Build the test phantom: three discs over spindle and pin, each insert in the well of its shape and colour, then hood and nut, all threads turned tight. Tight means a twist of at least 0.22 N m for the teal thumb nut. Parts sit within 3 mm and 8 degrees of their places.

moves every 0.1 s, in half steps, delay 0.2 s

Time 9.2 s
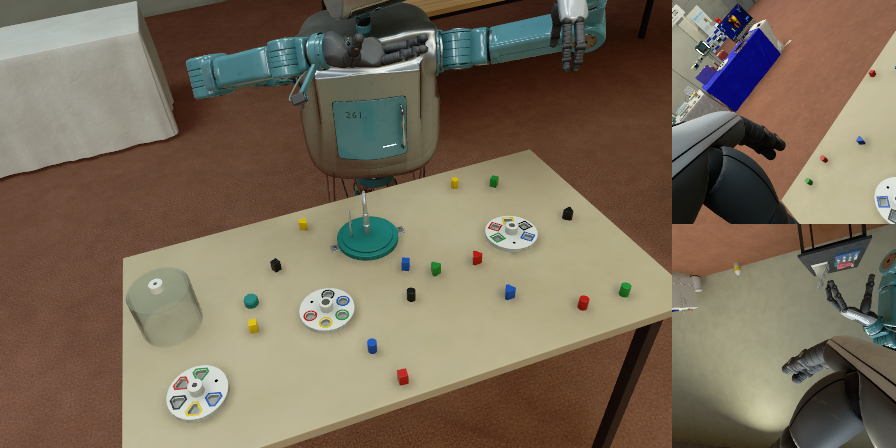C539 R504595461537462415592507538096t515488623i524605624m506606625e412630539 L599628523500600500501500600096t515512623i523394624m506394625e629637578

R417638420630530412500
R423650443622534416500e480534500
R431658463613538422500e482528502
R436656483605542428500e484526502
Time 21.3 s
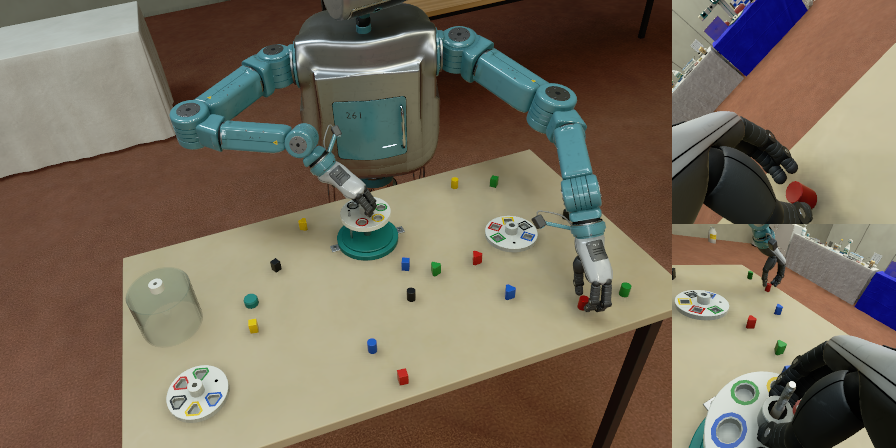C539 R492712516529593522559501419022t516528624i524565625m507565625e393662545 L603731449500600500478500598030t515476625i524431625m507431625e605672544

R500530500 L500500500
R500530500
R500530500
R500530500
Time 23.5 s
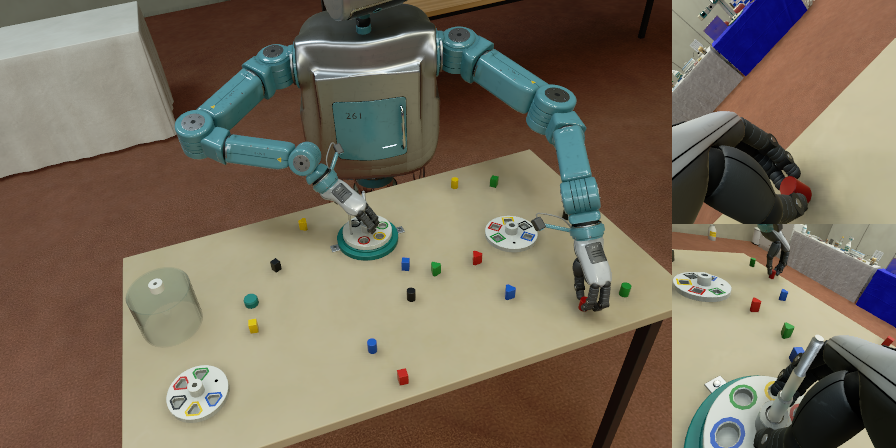C539 R491720516529593521558501419040t516519624i524574625m507575625e392665546 L603731449500600500478500598014t515466624i524438625m506438625e605672544

R412458478492518516500m500499500e455462539 L490464506500510500500
R398482474492518516500e451478549 L464454519500520500500e528476517
R395498472492518518500e453486551 L435454533500528502500t500491497
R395506472492518518500t500501500e459492551 L417464542502532502500
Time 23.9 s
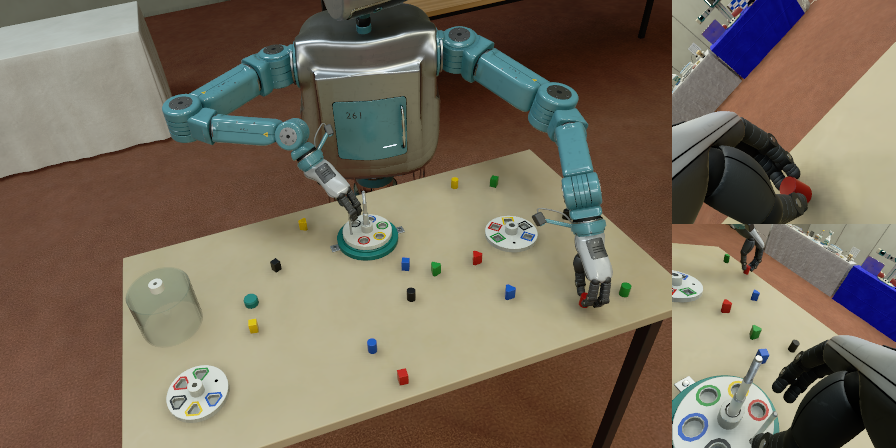C539 R476708512521597512548500412043t516518624i524575625m507576625e384657554 L602726450500600500483500599013t516467624i523439625m506439625e608669546

R395508472492516518500e465494549 L407478546502534500500t500488497i499506499m500506498
R397508472494516518500 L401490548500536500500t500487496m500507497
R402510474494516518500 L401496552500536500500i499506498
R422508479496514514500 L401496552502536502500t500488496
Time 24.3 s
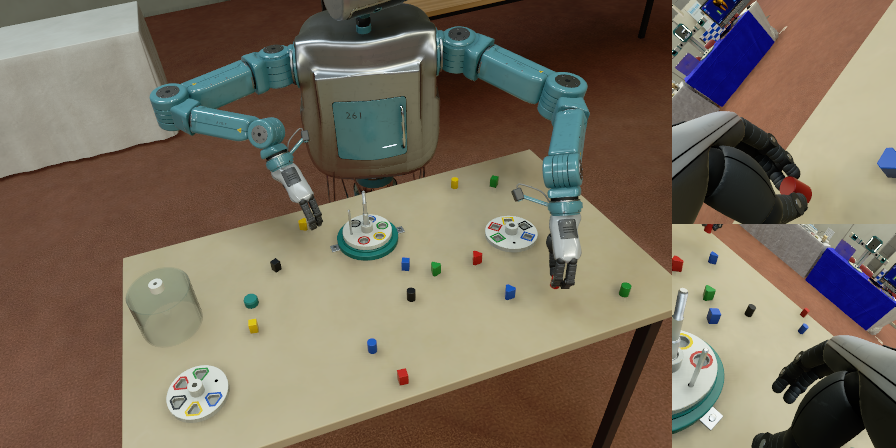C539 R453709506509599504537500407042t516518624i524575625m507575625e375655564 L584719458500600500506500600013t515466624i523439625m506439625e614667550

R446504485498510510500 L401496550502536502500t500489497m500506498
R472502491498506506500 L401496548502536502500i499505499e494498494
L401496550502536500500e490498490
L401496550500536500500t500490497e486500486
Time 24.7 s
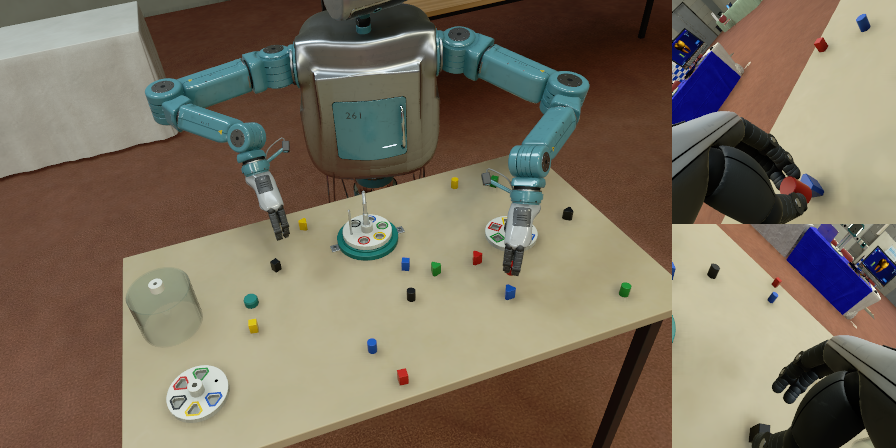C539 R438710502501600501528500404042t516518624i524575625m507575625e373655569 L563719469500600500532500595013t515467624i523439625m507439625e614668551

L401496550500536500500t500491497i500504498
L403494548500536502500t500492498m499505498
L403496548502536502500t500493498i500503499
L403496550502536500500
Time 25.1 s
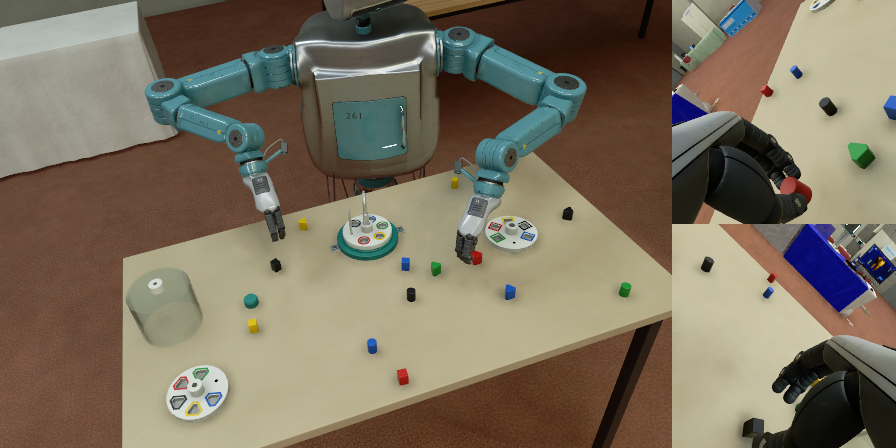C539 R438710502500600500528500404042t516518624i524575625m507575625e373656569 L543718480500600499555500583013t515467624i524439625m507439625e610668547

L403496550500536500500t500491497m500505498
L403494548500534502500i499504499e459500469
L403496548500534500500e453498467
L401496550500536500500i499505499m500506498e445500467
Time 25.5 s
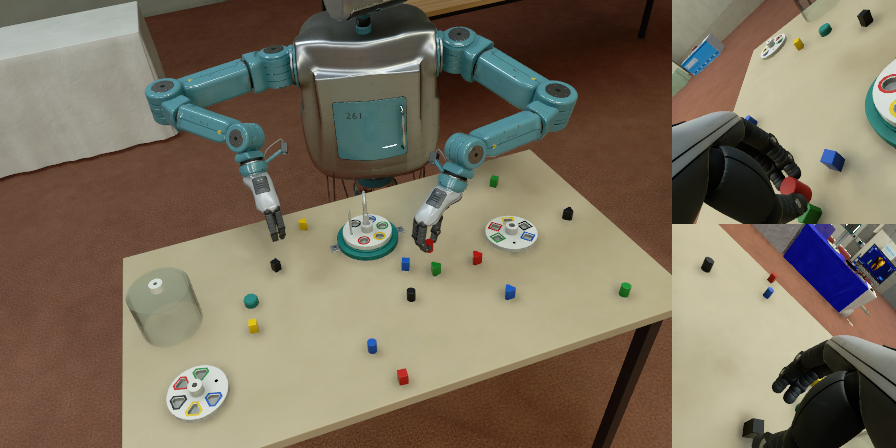C539 R438710502500600500528500404042t516518624i524575625m507575625e373656569 L522717490500600500575500566013t515467624i524439625m506439625e602669541

L403498550500536500500
L405504548500534502500t500490498
L413512544500532502500
L435520533500526500500t500491498i499504499m500505498
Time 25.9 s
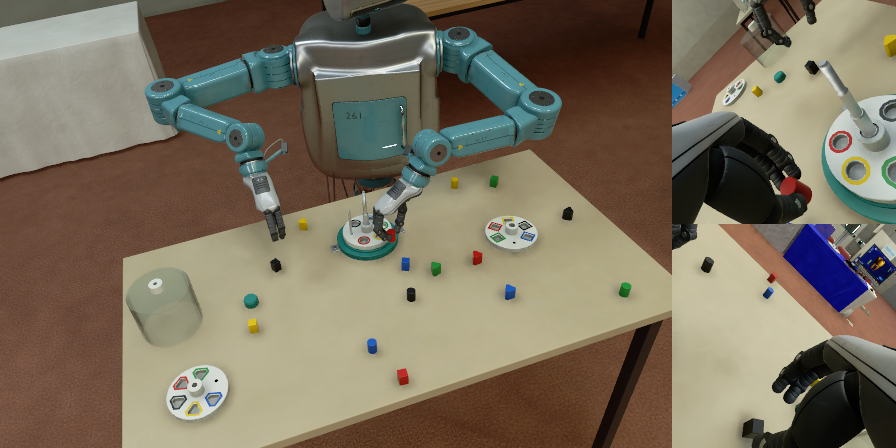C539 R438710502500600500528500404042t516518624i524575625m507575625e373655569 L502716501500600500589500545013t515467624i524440625m506439625e590670535

L462522519500518500500t500493498i499503499m500504498
L482516510t500495498i499502499m500503498
Lt500497499i500501499m500502499
Lt500497499
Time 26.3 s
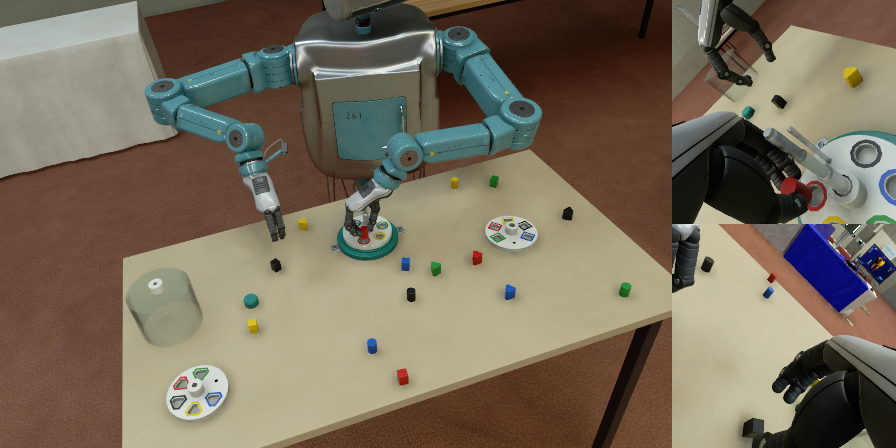C539 R438710502500600500528500404042t516518624i524575625m507575625e373656569 L490720506500600500595500530013t515467624i524440625m506439625e583672532

Lt500494498i500502499m500503499
Lt501490497i499504499m500505498
L504506500m500506498
L504512500t501488497i499506499m500507498
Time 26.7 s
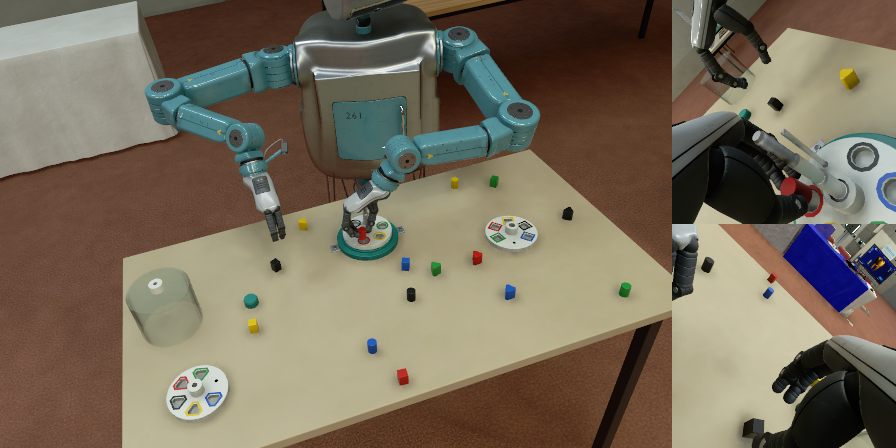C539 R438710502500600500528500404042t516518624i524575625m507575625e373655569 L489721507500600500596500529014t515468624i524439625m506439625e582673532

L504512500
L502510500t501489497
L502510500t501491498i499504499m500505498
L500512500t500494498i499502499m500504498
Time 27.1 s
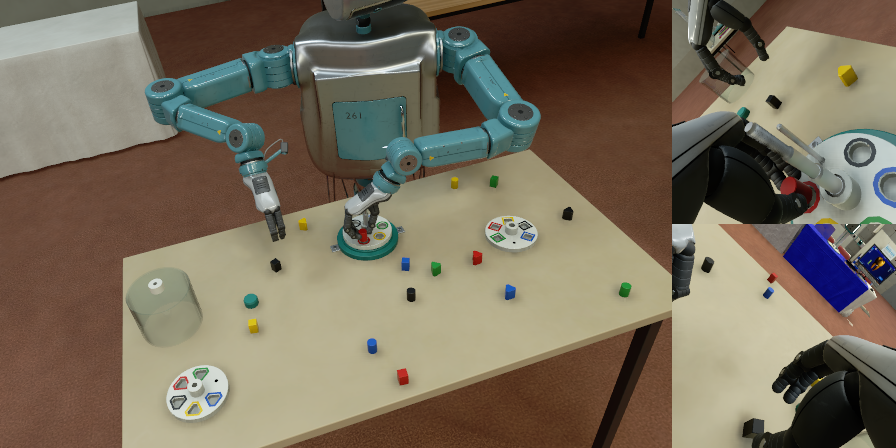C539 R438710502500600500528500404042t516518624i524575625m507575625e373656569 L490722507500600500596500529013t515467624i524440625m507439626e583674533

L500512500t500496499m500503498
L500512500t500497499i499501499m500502499
L500508500t500497499
Lt500495499
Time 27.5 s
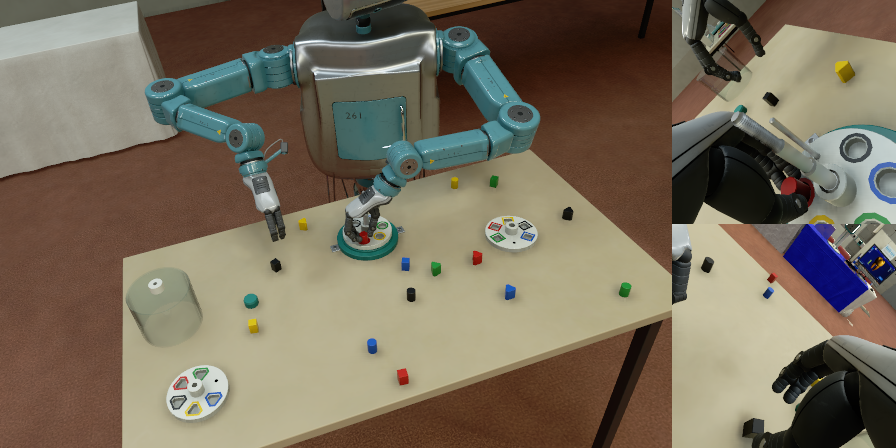C539 R438710502500600500528500404042t516518624i524575625m507575625e373656569 L490725507500600500596500529014t515468624i524439625m507439625e583676533

Lt501493498i500503499m499504498
Lt501490497i500504499m499505498
R502500498t499503500i500498500m500497500 Lt501493498i500503499m500504499
R516502492500496502500t499505500i500496500m500495500 Lt500498500i499501500m501501500
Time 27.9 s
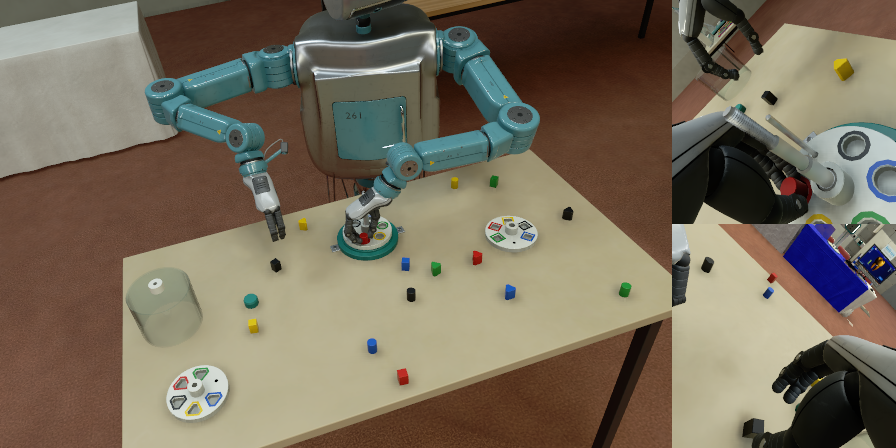C539 R438710502500600500528500404042t516518624i524575625m507575625e373655569 L490726507500600500596500529014t515468624i524439625m507439625e583676533

R534506483500492502500t500505500m500495500 Lt500501500i499499500m501499500
R559512471500486502500t500501500i500499500m500499500 L500500500500502500500t500502500i500498500m500498500
R579516461498480504500t501506499i499497500m500497499e549500429 L500498500t500502500i500498500m500498500
R591516456498478504500t500501500i500499500m500499500 L500482500500500500500t500503500i500497500m500497500
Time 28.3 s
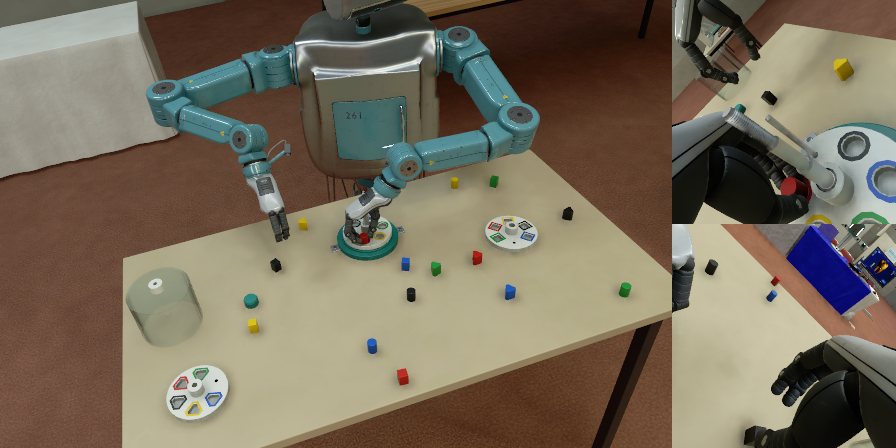C539 R443711499499600500531500405033t515523624i524572625m506570625e377656562 L490726507500600500596500529016t515469624i523438625m507438625e583676533

R593516452496478504500t500504499i500499500m500497499 L504464498500496500500t500506500i500494500m500494500
R595518454496478504500t501510498i499495500m500494499 L524450490500486500500e524468500
R595518454496476504500t500499500i500499500m500501500 L548450481500478500500e544466507
R595516454496476504500 L577464471500470500500e560476519
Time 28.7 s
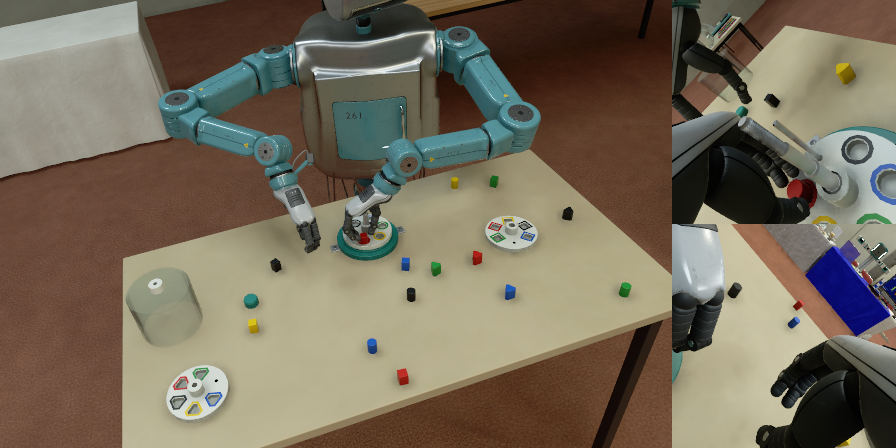C539 R462715490496600499546501411027t515527624i524570625m506568625e391657546 L491721507500600500595500531025t515473624i524433625m507433625e584672533

R595518454496478504500 L593484466500466500500e569488529
R595518454496478504500m500501501 L601496462500466500500e569492535
R595518454496478504500 L601504462500466500500
R593516452496478502500 L601508462500466500500
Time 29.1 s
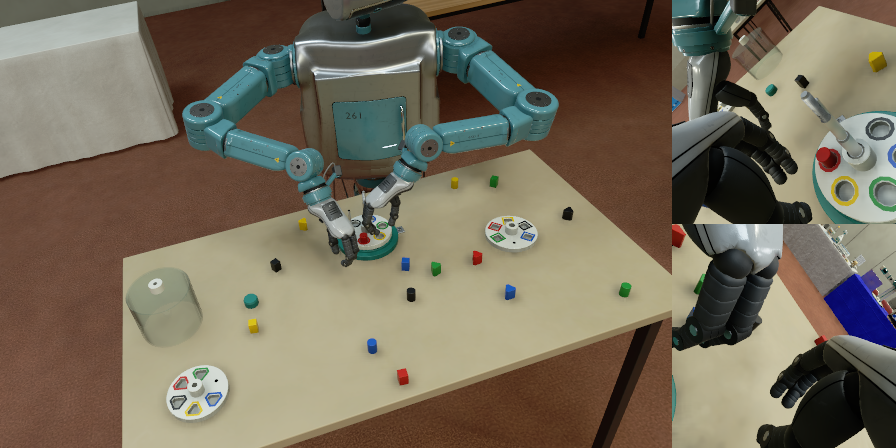C539 R482718480493600496560501420029t515525624i524569625m507570625e410659535 L507714500500600499586501551029t515475624i524431625m507431625e598668539

R593518452496478502500 L601510462500466500500
R591518454494478502500e606514482 L601510462500466500500
R587514458494478502500 L601510462500466498500
R567512465496482502500 L601508462500466498500
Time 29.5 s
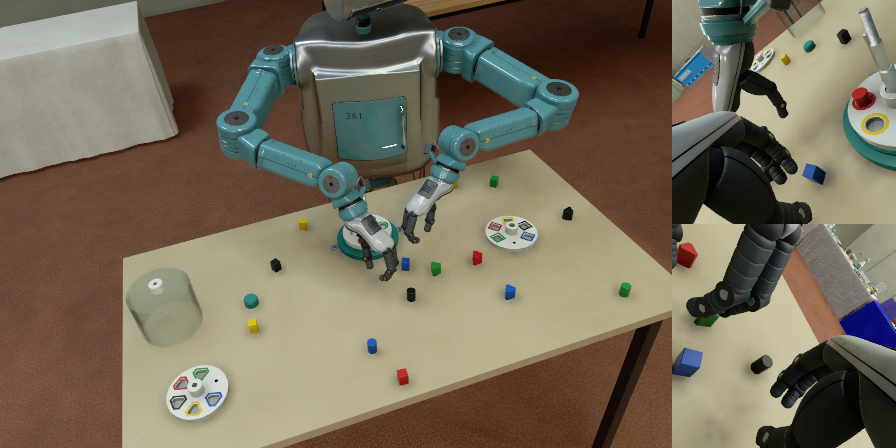C539 R502722470492599493572501431029t515525624i524569625m507569626e431663530 L529716492499600499571501571029t515475624i524431625m507431625e610668547

R546510477496488502500 L599508462500466500500
R522504486 L599508464500466500500e529490531
L601508464500464500500
L601508462500464500500
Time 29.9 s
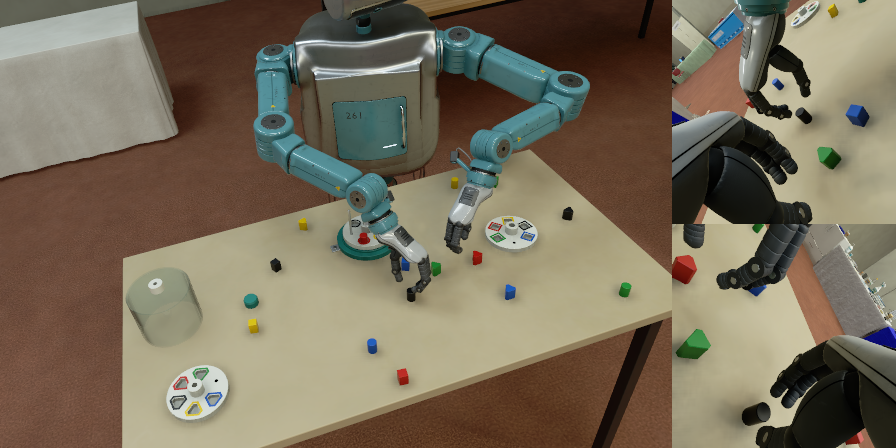C539 R514724464491599490579501439029t515525624i524569625m507569626e445665530 L547718485500600499554501584029t515475624i524431625m507431625e616668553

L601510462500466500500
L601510462500466498500
L601508462500466498500
L599508462500466500500
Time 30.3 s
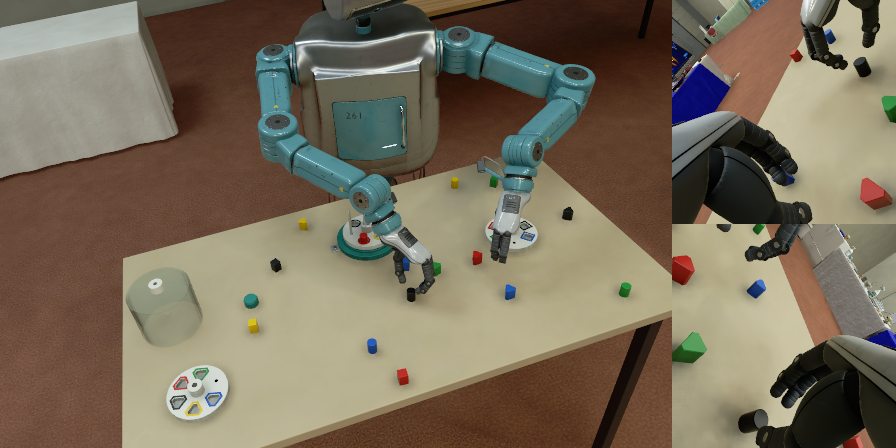C539 R515724463491599489580500440029t515525624i524569625m507569626e446665530 L568719477499600500531500595029t515475624i524431625m507431625e620667558

L599508462500466500500e502494502
L601510462500466500500
L601508462498466498500
L601508462498466498500
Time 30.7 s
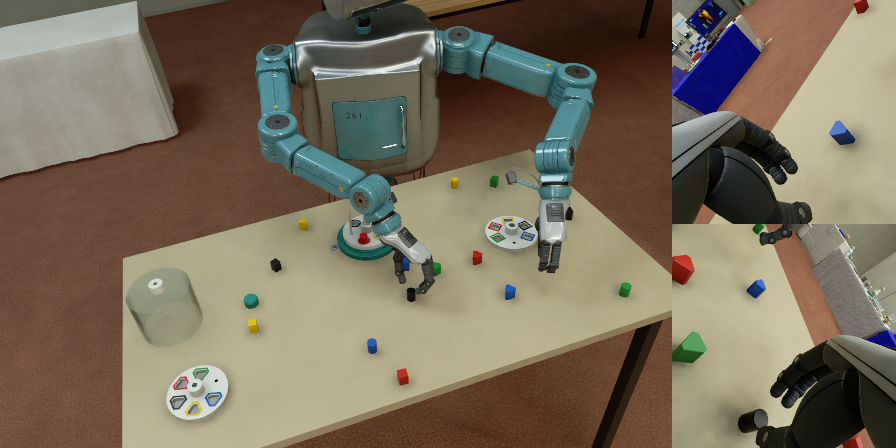C539 R515724463491599489580500440029t515525624i524569625m507569626e446665530 L592721468499600500503500600029t515475624i524431625m507431625e621666559

L599508462500466498500
L597508464500466500500
L591508466498468498500
L573506471498474498500
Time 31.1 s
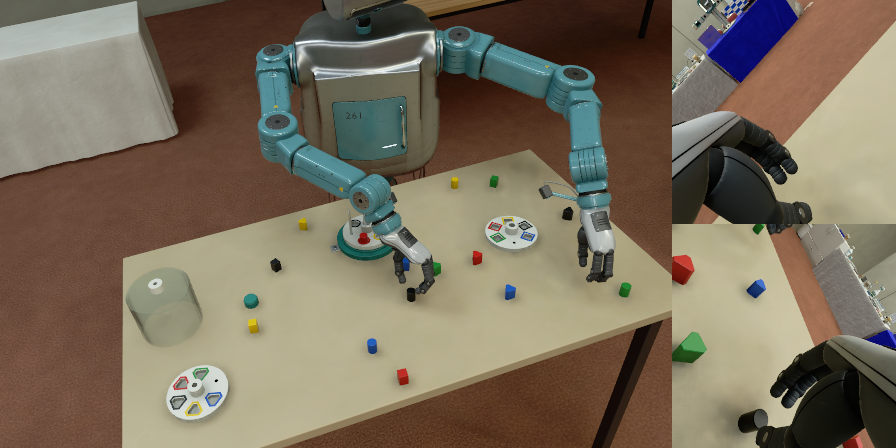C539 R515724463491599489580500440029t515525624i524569625m507569626e446665530 L614723461499600501478499598029t515475624i524431625m507431625e618668555

L548504479500482498500
L524502488
hold
hold
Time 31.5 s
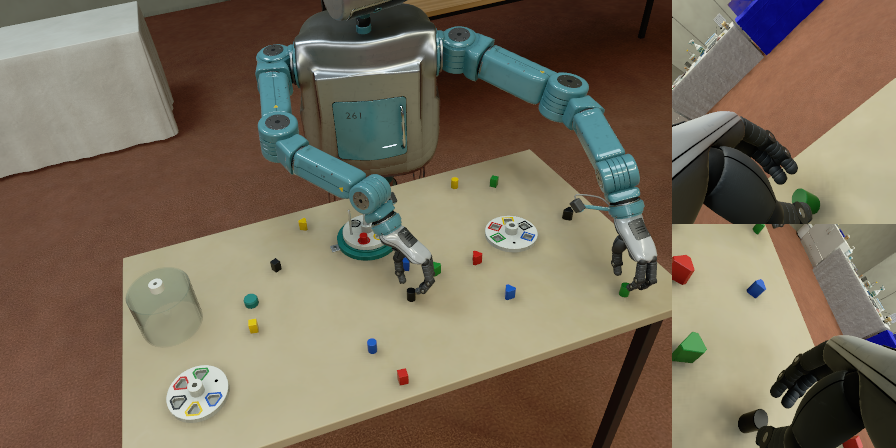C539 R515725463491599489580500440029t515525624i524569625m507569626e446665530 L627724456499600500463499593029t515475624i524431625m507431625e613668550

hold
R500508500
R500516500502500498500
R500522500
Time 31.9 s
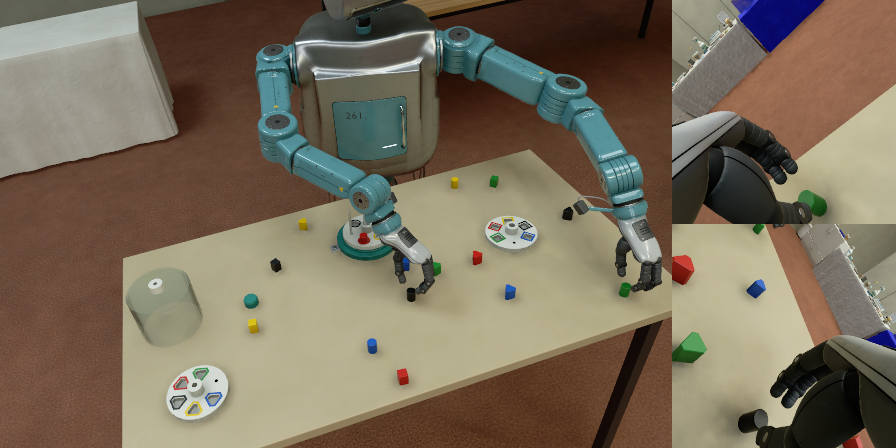C539 R515725463491599489580500440029t515525624i524569625m507569626e446666530 L628725455500600500462500592029t515475624i524431625m507431625e613668550

R500524498
R500524500
R500518500
hold
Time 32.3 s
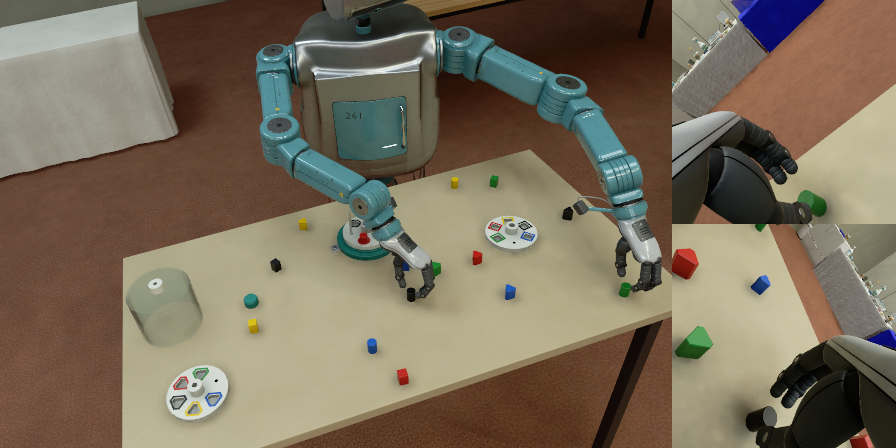C539 R515729463492599490580500440029t515525624i524569625m507569626e447669530 L628725455500600500462500592029t515475624i524431625m507431625e613668550

R500504500
hold
hold
Rt500502500i500498500m500497499
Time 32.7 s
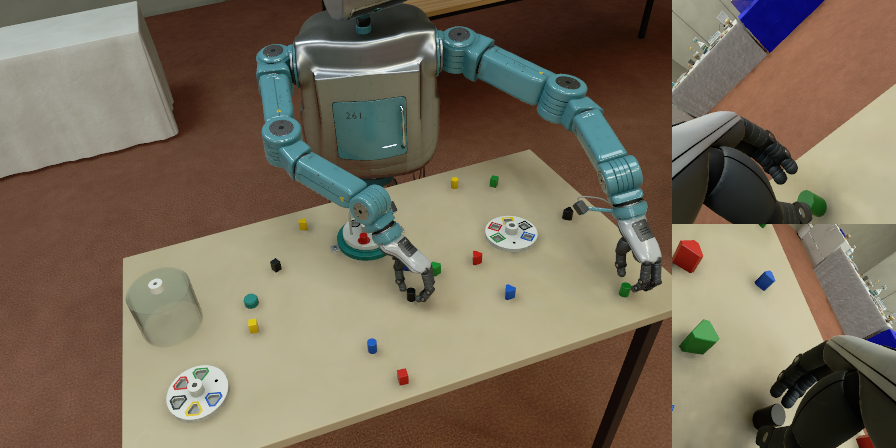C539 R515731463492599490580500440029t515525624i524569625m507569626e448669531 L628725455500600500462500593029t515475624i524431625m507431625e613668550

Rt500504500i500496500m500494499
Rm500495500
Rt500503500i500496500m500496500
Rt500503500i500496500m500496500
Rt500503500i500496500m500497500
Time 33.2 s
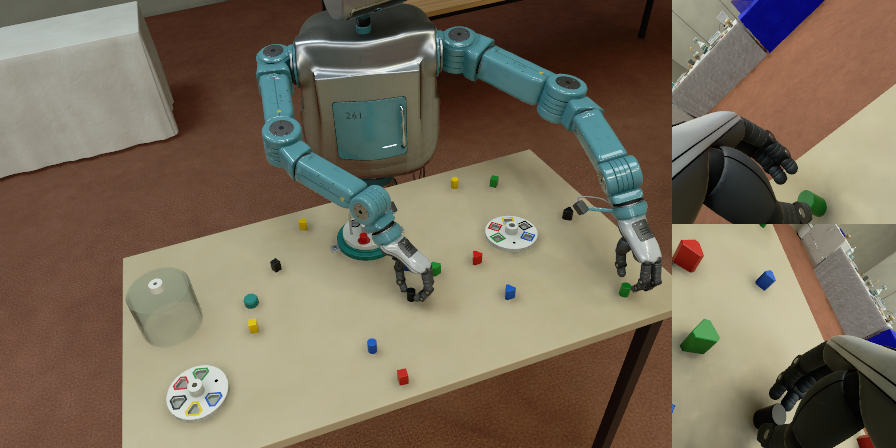C539 R515731463492599490580500440022t515528624i524566625m507564625e448669531 L628725455500600500462500593029t515475624i524431625m507431625e613668550

Rt500503500i500497500
Rt500501500i499500500
Rt500507498i499498499m500496498
R500496500t501513496i499495498m499494497
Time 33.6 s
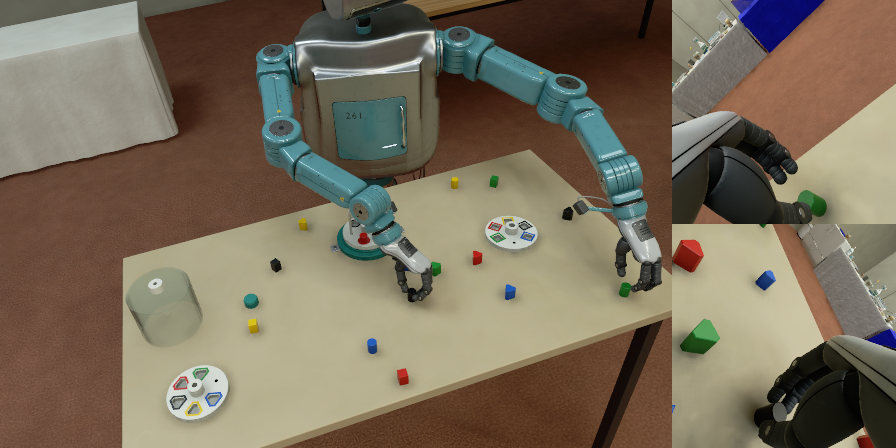C539 R515731463492599490580500440016t516531624i524561625m507561625e448669531 L628725455500600500462500593029t515475624i524431625m507431625e613668550

R500482502500496500500t501513496i499494498m499493497
R496464506500492500500t501513496i499494498m500493497
R488444522500484500500
R479430542500474500500t500512496e432458493
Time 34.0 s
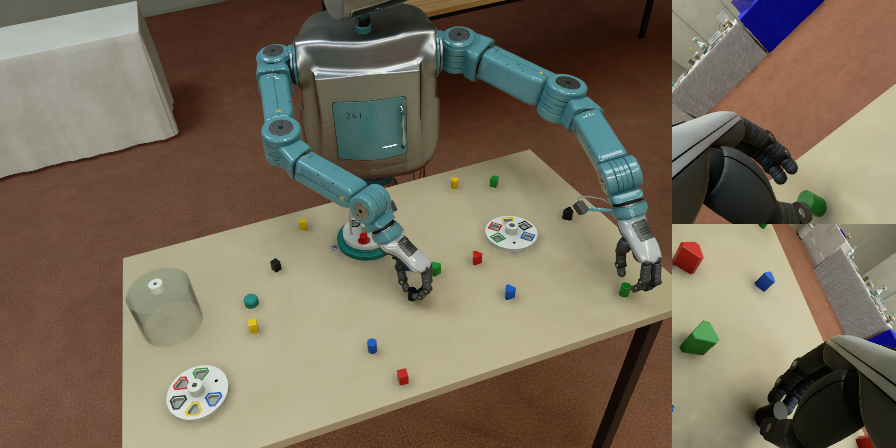C539 R515729464492599489581500441012t516533623i523561625m506560625e446668530 L628725455500600500462500593029t515475624i524431625m507431625e613668550

R469428561500470500500
R463434573502468500500
R460438579502466500500
R460442581502466500500
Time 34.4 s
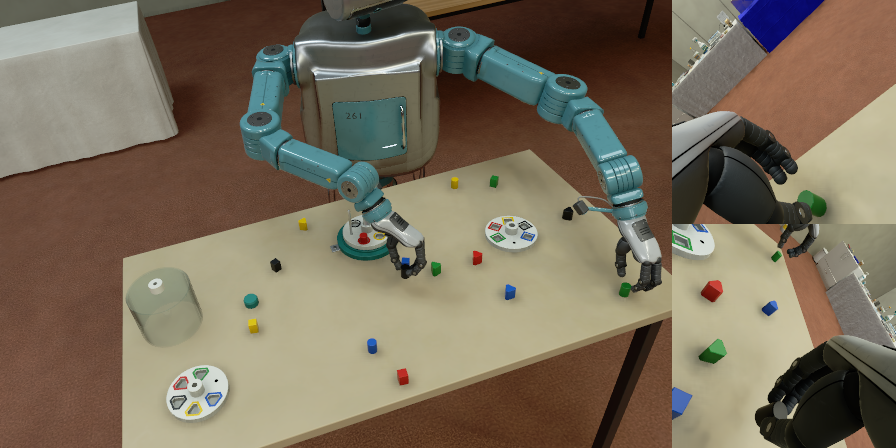C539 R510715473494599487590500457012t516533623i523561624m507560625e429660530 L628725455500600500462500593029t515475624i524431625m507431625e613668550

R458444583502466500500
R458446583502468500500e434474521
R458448583502468502500
R458448583502466502500
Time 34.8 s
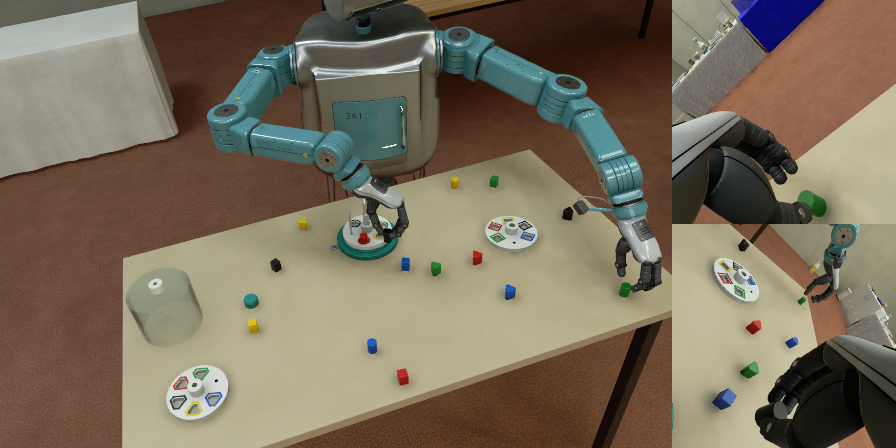C539 R503704488497599486597500477012t516533623i523561624m507560625e417657532 L628725455500600500462500593029t515475624i524431625m507431625e613668550

R458448583502466500500
R458450583502466500500
R458462585504468500500
R460482581504470502500e453496529
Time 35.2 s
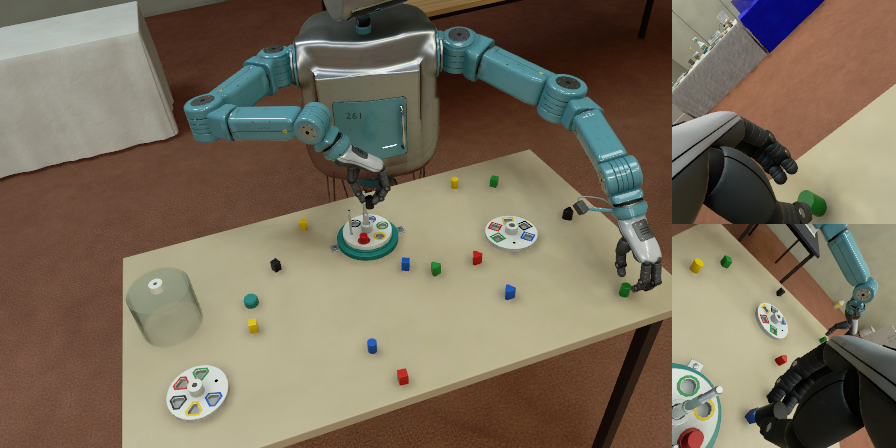C539 R493692508500599485600500503012t516533623i523561624m507560625e402652539 L628725455500600500462500593029t515475624i524431625m507431625e613668550

R469520563502472502500e468510521
R479554542502474500500e480530514
R490584520502484500500e490546508 L500500500
R496600506502494500500e496550506
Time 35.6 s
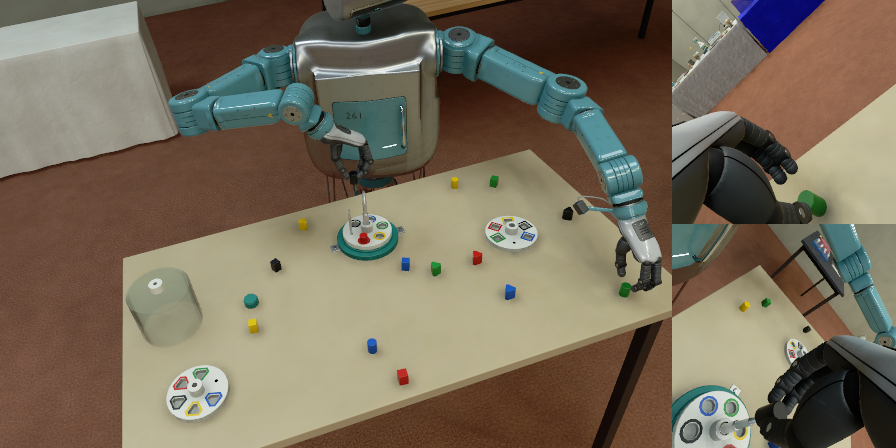C539 R486691523503599486597501524012t516533623i523561624m507560625e394654544 L628725455500600500462500593029t515475624i524431625m507431625e613669550

R500602502e500550504
R500596500e502546504
R500576500
R500552500
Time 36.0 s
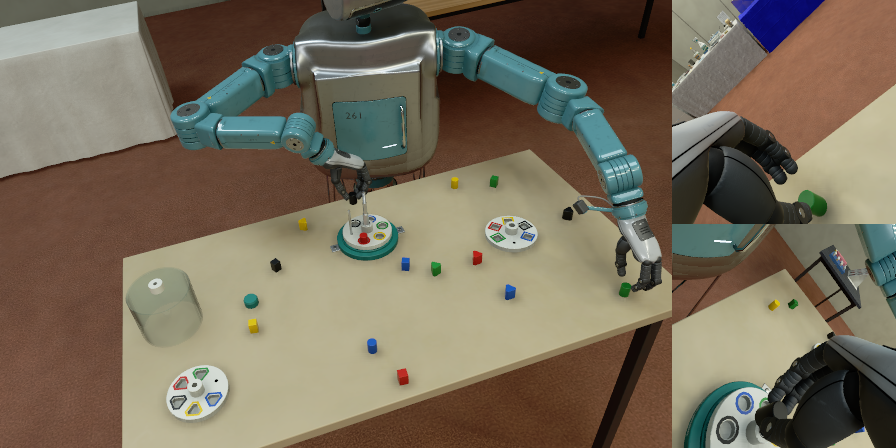C539 R485712524504599488596500529012t516533623i523561624m507560624e394664545 L628725455500600500462500593029t515475624i524431625m507431625e613668550

R500526500
hold
hold
hold
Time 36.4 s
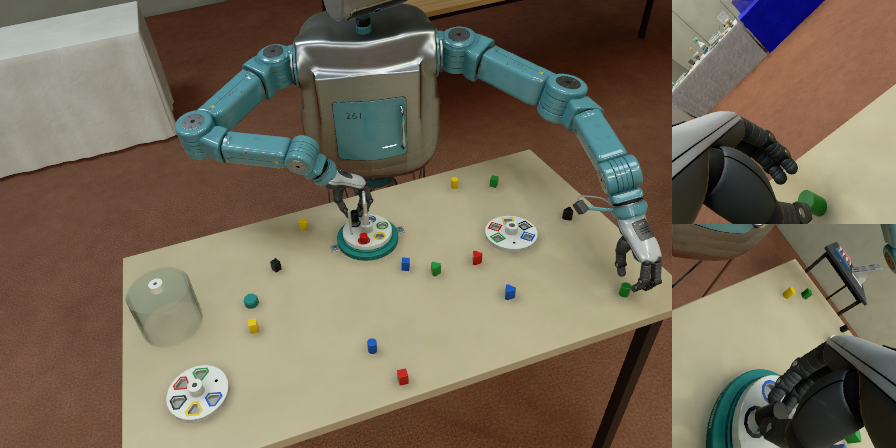C539 R485721524504599488596500529012t516533623i523561624m507560625e394668545 L628724455500600500462500592029t515475624i524431625m507431625e613668550

R498504498 L500508502500498500500
R496508498502500500500 L500516504
R498510498 L500524504
R500508498502500500500 L500526502
R500510500 L500524500e496504498
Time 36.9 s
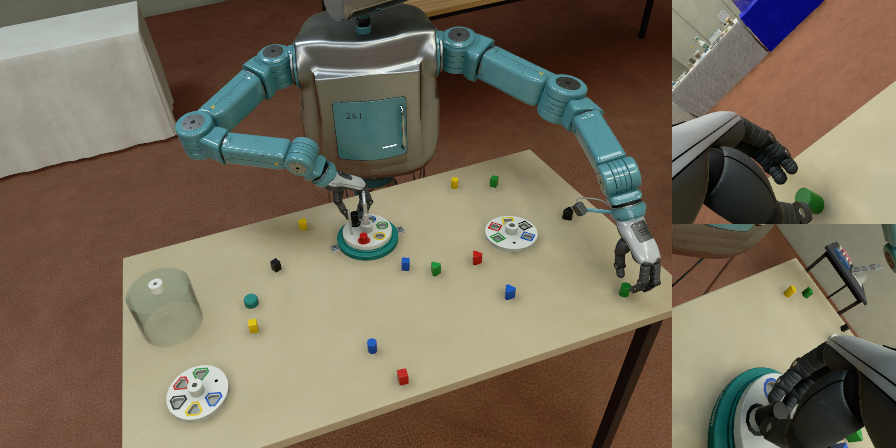C539 R484722524504599488596500529012t516533623i523561624m507560624e394669545 L628727456500600500461500592029t515475624i524431625m507431625e613670550

R498510500 L500518500e496500498
R498512500 L500508500498500500500
R500512500
hold
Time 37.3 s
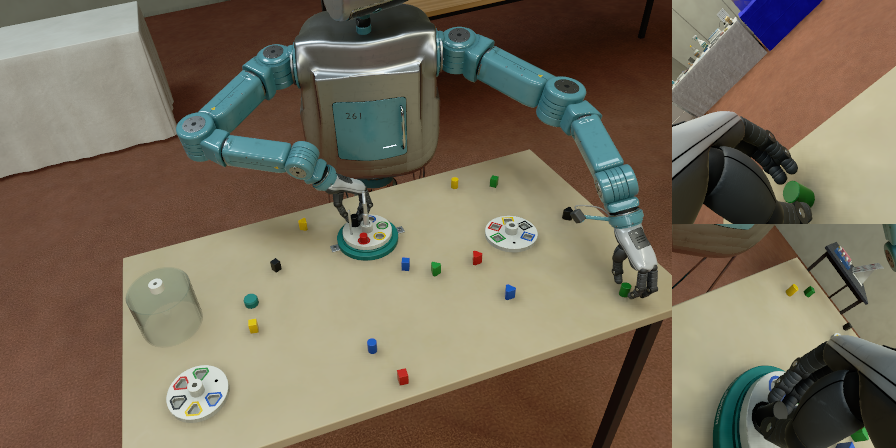C539 R484724524504599489596500529012t516533623i523561624m507560625e394670546 L627731456500600500461500592029t515475624i524431625m507431625e612670550

hold
R500500500
hold
Rt499509497i500496499m499495498 Lt500497500i500501500m500503500
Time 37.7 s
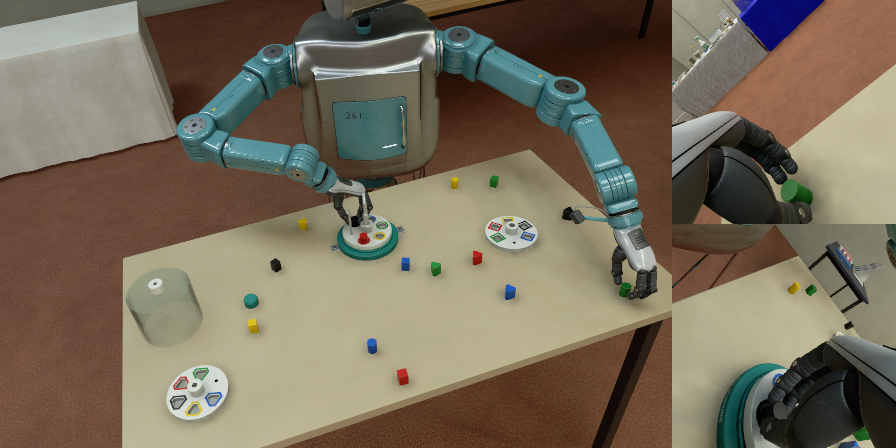C539 R484726524504599489596500529012t516533623i523561624m507560624e394670546 L628731456500600500461500592029t515475624i524431625m507431625e612670550

Rt500503499i500499499m500498499 Lt500494500i500504500m500505500
Rt500499500i500501500m500501500 Lm500505500
Rt500499500i500502500 Lt500495500i500504500m500505500
R500498500t500499500i500502500m500502500 Lt500496500i500504500m500504500
R500482500t500498500i500503500m500503500 Li500504500
